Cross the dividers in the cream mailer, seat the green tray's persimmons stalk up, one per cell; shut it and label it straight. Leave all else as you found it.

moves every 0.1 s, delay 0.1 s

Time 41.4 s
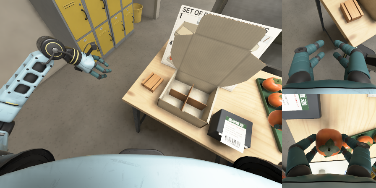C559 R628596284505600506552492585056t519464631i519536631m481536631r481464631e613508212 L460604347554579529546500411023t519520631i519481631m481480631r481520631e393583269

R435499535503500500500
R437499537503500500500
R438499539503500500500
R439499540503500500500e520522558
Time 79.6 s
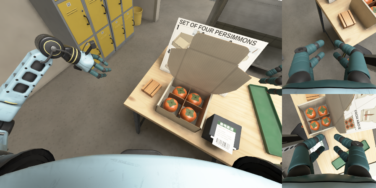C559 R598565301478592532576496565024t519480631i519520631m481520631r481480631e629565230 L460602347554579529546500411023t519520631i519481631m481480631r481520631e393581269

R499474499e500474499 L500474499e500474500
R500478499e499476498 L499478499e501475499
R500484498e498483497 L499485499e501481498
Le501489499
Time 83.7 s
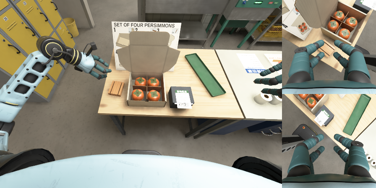C559 R597568303476591533574496567024t519480631i519520631m481520631r481480631e627572234 L460604347554579529546500411023t519520631i519481631m481480631r481520631e393583268

R474525552510487508500
R471527557511485509500
R470528559512485509500
R471527557513485509500e508460518
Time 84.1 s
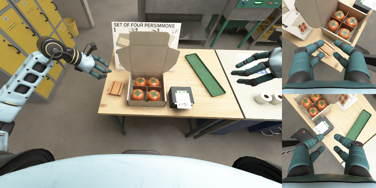C559 R589576320464586536564495576024t519480631i519520631m481520631r481480631e628568237 L460604347554579529546500411023t519520631i519481631m481480631r481520631e393583268

R478524549512489508500e503476522
R483520542510491507500e495508528
R485517538509492506500
R481519542509490506500 L501495508503503501500
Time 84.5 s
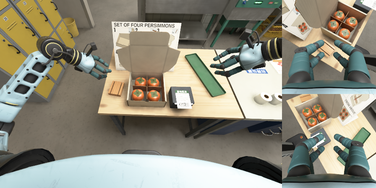C559 R581584336451578539553491584024t519480631i519520631m481520631r481480631e630560244 L460604347554579529546500411023t519520631i519481631m481480631r481520631e393583268

R475523549510488507500 L503490520506507502500
R471527556511487508500 L504484534510511503500
R470528558511486508500 L506479544512514504500
R473525551510488507500 L507477549514515505500
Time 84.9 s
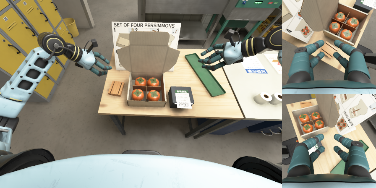C559 R573592354438569538541486590024t519480631i519520631m481520631r481480631e619577263 L461601354555578529539507408023t519520631i519481631m481480631r481520631e397583276

R478520540509490505500 L507475549514516505500
R483514530507493504500 L506477543513514504500
R487511523506495503500 L505481534511512503500
R491507515504497502500 L504487522508507502500
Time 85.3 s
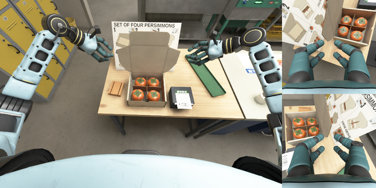C559 R566598367430561536531481593024t519480631i519520631m481520631r481480631e609581273 L463594369556577531522522405023t519520631i519481631m481480631r481520631e406578287

hold
L500497504503501501500
R499500500501500500500
hold
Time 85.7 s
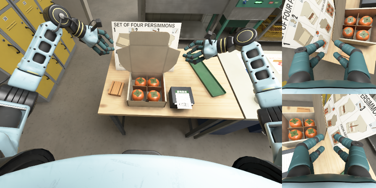C559 R564600371428560536529479593024t519480631i519520631m481520631r481480631e607582275 L463591374556576532517527405023t519520631i519481631m481480631r481520631e407577289

hold
hold
R495503499 L504505499500501500500
R490507499 L507510499
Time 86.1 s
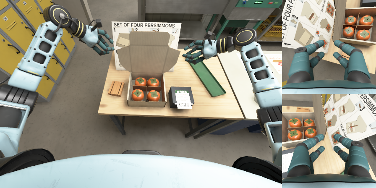C559 R564600371428559536529478593024t519480631i519520631m481520631r481480631e607582275 L463592374556576532517528405023t519520631i519481631m481480631r481520631e407577289

R486511499 L510514499
R484512499 L511515499500501500500
R484512500 L511515499
R485511499 L511515499
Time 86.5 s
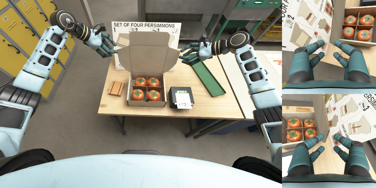C559 R559604371428559536529478593024t519480631i519520631m481520631r481480631e605584275 L467597374557576531515528405023t519520631i519481631m481480631r481520631e409579289

R486510499 L510513498
R488509499 L509511498
R492506499 L506507498
hold
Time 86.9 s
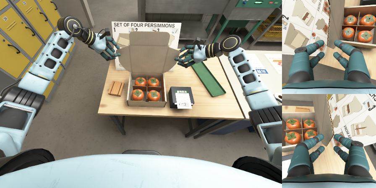C559 R555607371428559536529478593024t519480631i519520631m481520631r481480631e604585276 L470600374557576531515528405023t519520631i519481631m481480631r481520631e410580289

hold
Rt500505500i500495500m500494500r500505500 Lt500495500i500504500m500506500r500495500
hold
Rt500505500i500495500m500494500r500505500 Lt500495500m500506500
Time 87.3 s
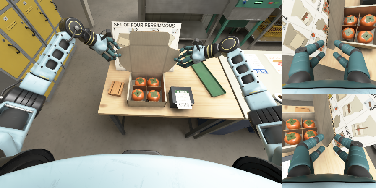C559 R554608371428559536529478593017t519483631i519517631m481517631r481483631e604586276 L471601374557576531515528405018t519517631i519483631m481483631r481517631e410581289

Rt500505500i500495500m500494500r500505500 Lt500495500i500504500m500506499r500495500
Rt500505500i500495500m500494500r500505500 Lt500495500i500504500m500506499r500495500
Rt500505500i500495500m500494500r500505500 Lt500495500i500504500m500505500r500495500
Rt500505500i500495500m500494500r500505500 Lt500495500i500504500m500505500r500495500
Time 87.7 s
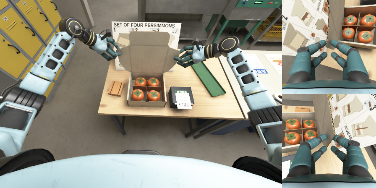C559 R554607371428559536529478593006t519489631i519512631m481510631r481488631e604586276 L470601374557576531515528405008t519511631i519487631m481490631r481512631e410581289

Rt500505500i500495500m500494500r500505500 Lt500495500i500504500m500504500r500495500
Rt500505500i500495500r500505500 Lt500495500i500504500m500505500r500495500
Rt500501499i500498499m500498499r500501499 Lt500499500i500504500r500495500
Rt500509495i500485492m500486492r500513493 Lt500495498i500507497m500507497r500493497
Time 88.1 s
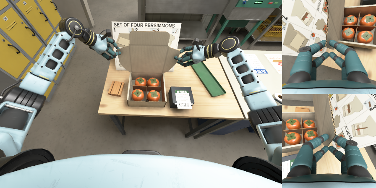C559 R555607371428559536529478593001t519492632i519510632m481506632r481492632e604586276 L470601374557576531515528405001t519507632i519489631m481493631r481507631e410581289

Rt500517490i500473483m500474483r500525484 Lt500487493i500520489m500519489r500481489
Rt500522486i500466476m500468476r500532477 Lt500479487i500530480m500530479r500470479
Lt500478486i500532478m500531477r500469477
R500499497500501501500t499520488 L499499497500499499500i500532478m500531477r500469477
R499499487498505502500 L499499487497493499500e496507493
R498501475496509504500 L500500475494487498500
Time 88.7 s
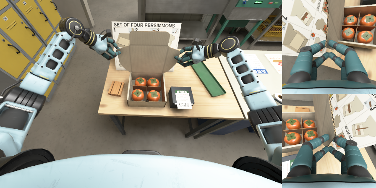C559 R554608371428559536529479593000t519494629i519507631m481504630r481494630e604586275 L471601374557576531515527405000t519505630i519491630m481495630r481505630e410581289

R495503465495513506500 L502501466491483496500
R492505460494514509500 L503503463489482493500
R489508461495513512500 L506505464488482490500
R486510464496512514500 L508507465488483489500
